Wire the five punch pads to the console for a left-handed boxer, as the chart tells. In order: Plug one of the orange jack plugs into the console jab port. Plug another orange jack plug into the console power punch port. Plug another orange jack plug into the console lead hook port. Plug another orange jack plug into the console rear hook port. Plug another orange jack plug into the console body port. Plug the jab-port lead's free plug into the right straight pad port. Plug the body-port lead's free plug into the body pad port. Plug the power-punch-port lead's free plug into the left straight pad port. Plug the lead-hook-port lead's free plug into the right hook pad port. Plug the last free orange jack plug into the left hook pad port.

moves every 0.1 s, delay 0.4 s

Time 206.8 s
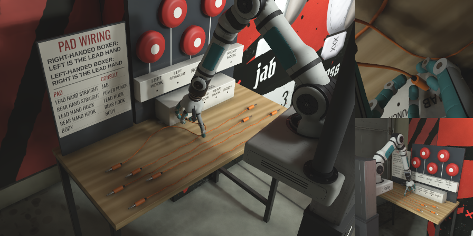C534 R515727579479594527442466574102t500381627i519493646m517524648r482523649l481494647e563579526

hold
hold
R502500501
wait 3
Ri493503500m496494501r504494501l507503500
hold
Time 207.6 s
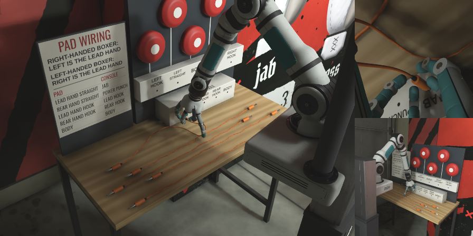C534 R515727579479594527442466574104t500381627i519493646m518525647r482525647l481494647e563579526

Ri493503500m496494501r504494501l507502500
Ri493502499m495494500r504494500l507502499
Ri492502498m495494500r504494500l508502498
Rm495494500r505494500
Ri493502498m494495500r505494500l507503498
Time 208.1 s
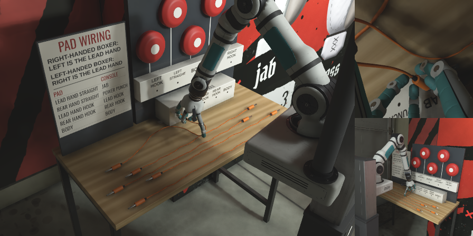C534 R515727579479594527442466574097t500381627i513496647m515520648r485520648l486496647e564579526

Ri491504496r506495499l510504496
Ri490504496m492494499r509494498
Ri488505494m491494498l513505493
hold
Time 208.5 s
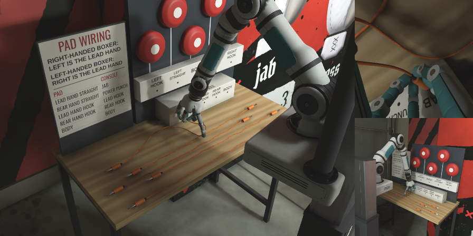C534 R515727579479594527442466574093t500381627i510496647m514518650r486517650l490497647e564579526

hold
R499500502500499500500
R497499505500498500500
R496499508i497501497l504502497
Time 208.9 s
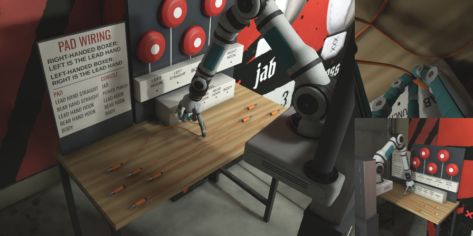C534 R515727579479594527442466574092t500381627i509497648m514517652r487516652l491497648e564579526

R494499509i497503497m491497497r508497497
R492499511i497506497m491499498r508499498l503506496
R491499512500500501500i494511495m491501499r508502499l505511495
R490499514i492515492m491500498r508500498l507515493
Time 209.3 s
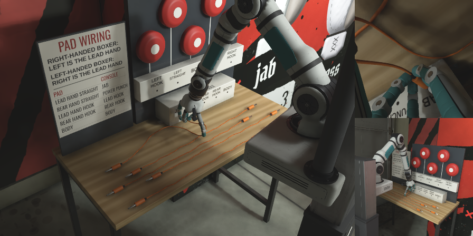C534 R515727580479594526440466573089t500381627i510494649m514515651r487514651l491495648e564580526

R489499515i488516490l512516490
hold
hold
R493499510
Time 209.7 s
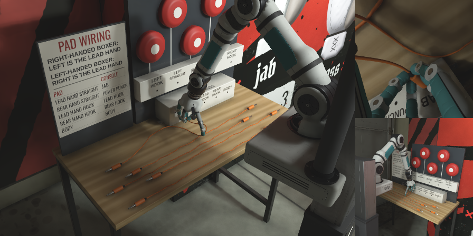C534 R514727581480595525440468573086t500381627i510491648m514511651r487510650l490491648e563581527

R496500506
R499500503
R500500501
R499500502r508498498
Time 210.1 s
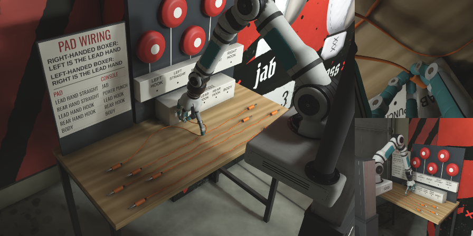C534 R514727581480595525440468573086t500381627i510491647m514511650r487510649l491491647e563581527

Ri488511491m490496497r509496497l512511491
Rm490495496r510495496l512509491
hold
Ri504499500m503505501r495507501l495499500
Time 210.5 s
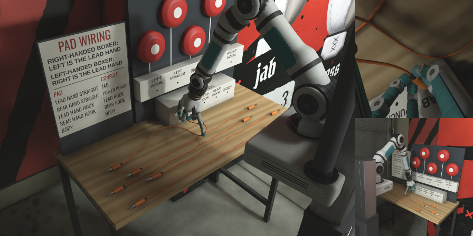C534 R515727580479594525440467573089t500381627i509497647m514515651r487513651l491497646e563580527

Ri507498501m503507500r497507500l493498501
Rm503508500r498508500l493498500
Ri508500500m502508500r498508500l492499500
Ri508499500m502503499r498503499l492499500
Ri505499499m501501498l495499500
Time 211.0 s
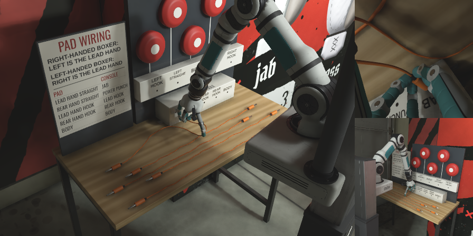C534 R514727580479594526440467573093t500381627i511495646m515517652r484516651l488495646e563580527

Ri502499500m502502498r498502498l498499500
Rr499503498l501500500
Rm501502498
Ri499500500m500501498r500502498
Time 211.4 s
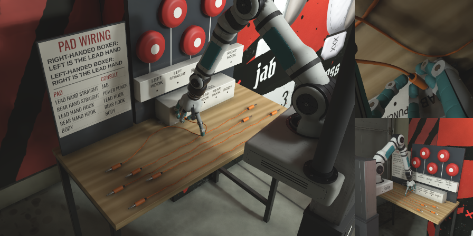C534 R514727581479594526440466573101t500381627i520494647m517523651r483522650l480494646e563580527

hold
Rm500500499
hold
R502499499m500500499
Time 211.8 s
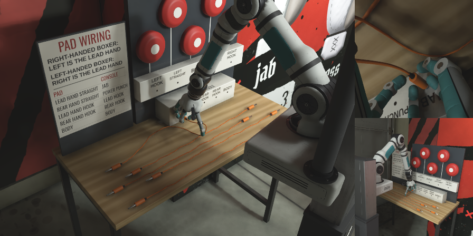C534 R514727581479594526440466573103t500381627i520494647m518524648r482524647l480494646e563580527

R504500497
R505500495
hold
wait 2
Ri493502500m495494501r504494501l507502500
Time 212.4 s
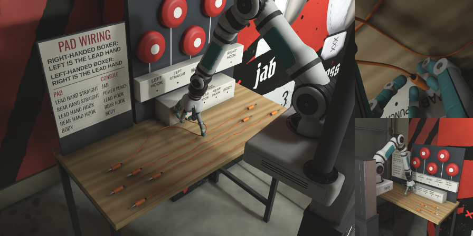C534 R515727580479594526440466573104t500381627i519494647m518524646r482525647l480494646e564580527

hold
Ri493502500m495494501r504494501l507502500
Ri493502499m495494500r505494500l507502499
Ri492502498m495494500r505494500l508502499
Rm495494500r505494500
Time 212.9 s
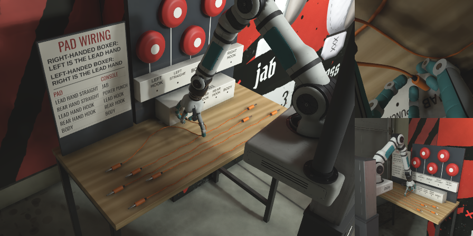C534 R515727580478594526440466573098t500381627i516495647m515521648r484522648l484495647e564580526

Ri492503497r506495500l508502498
Ri491503497m494495500r506495500l510504496
Ri491504496m492494498r508494498l512505494
Ri489505495l514506491
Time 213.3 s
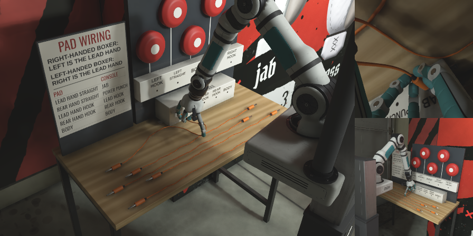C534 R515727580478594526440466573093t500381627i510496647m514518650r486518650l490496647e564580526

hold
hold
R499500503
R496498506
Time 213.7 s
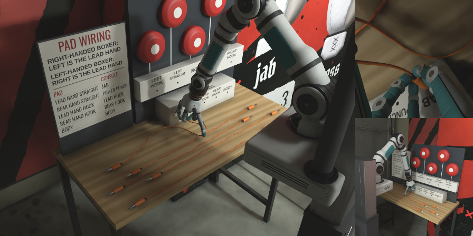C534 R515727579478594526440466573092t500381627i510497648m514517651r487517651l491497648e564579526

R494498509i496502497l505502496
R492498511i497504497m492497498r507497498l505504496
R490498513i498507496m492500498r507500498l505508495
R490498514i496513495m492499498r507499498l508515492
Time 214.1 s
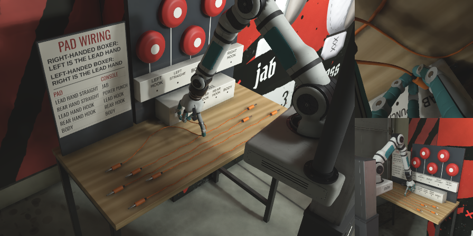C534 R515727580479594526440467573091t500381627i510495649m514515651r487515651l491496648e564580527

R491498513l512516490
R492499511l511516491
R498500503
R501499499
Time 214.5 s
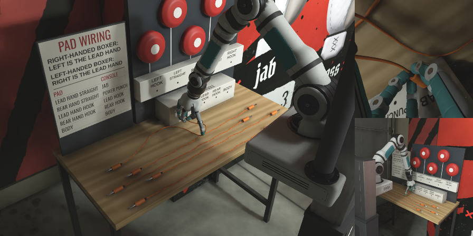C534 R513726581480595525440468573086t500381627i511490648m515510650r487510649l491490647e563581527

R503500496
R505500495
hold
R502498498i495505496m491495496l511507492
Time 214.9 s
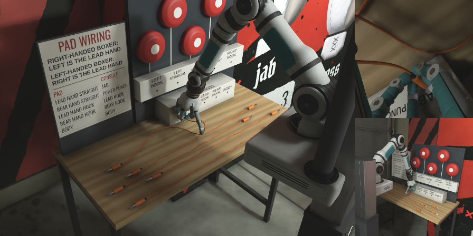C534 R513727582479594526440467573089t500381627i511495648m515514651r488514651l492496646e563581527

Ri495506496m490495496r507496497l511508492
Ri495506495r507496497l511508491
Ri507497501m503505501r495506501l495499500
Ri506494501m504507500r496506500l494495501
